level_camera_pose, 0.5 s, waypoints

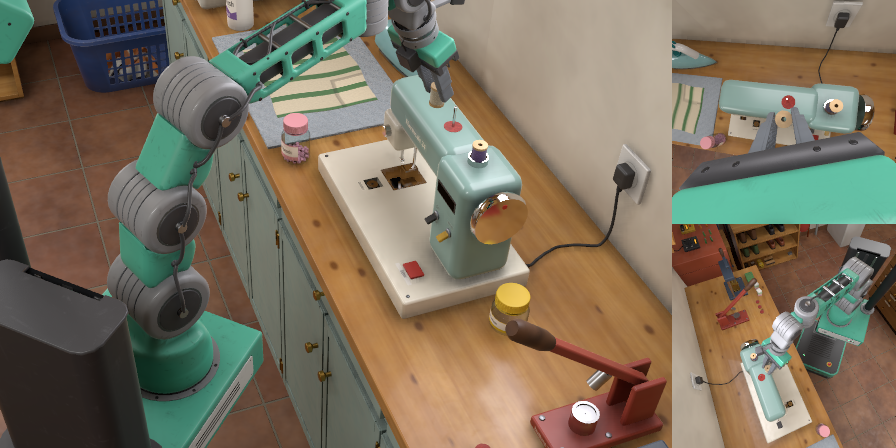R 195 933 1365, 32 91 27, 64 0 -76, 26. Camera 1302, 1 68 74, 100 -2 0
R549733591532591527564500424026

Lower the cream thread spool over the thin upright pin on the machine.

R558734596533590527564500423020
